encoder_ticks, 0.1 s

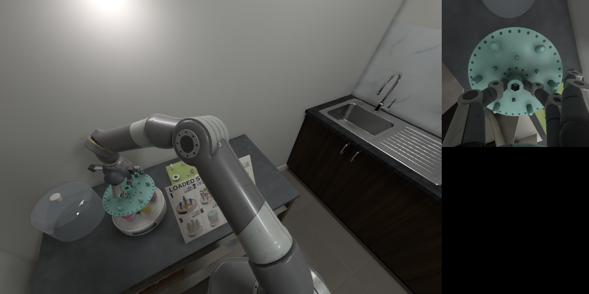R joints -33 51 36 73 -48 70 54, 459 563 225, 1 9 -100, 100 -5 0, 23, tips 0 -24 176, 30 106 172, 0 22 177, -30 95 176. Torso joints 854. Base. Camera 22 156 906, 71 -1 -70, -2 -100 0
1676,2630,2456,2884,1501,2845,2663,23,0,-24,176,30,106,172,0,22,177,-30,95,176,854,0,0,2048

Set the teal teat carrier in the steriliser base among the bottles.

1675,2637,2452,2889,1502,2831,2671,8,0,-14,171,30,108,170,0,6,172,-30,95,176,854,0,0,2048
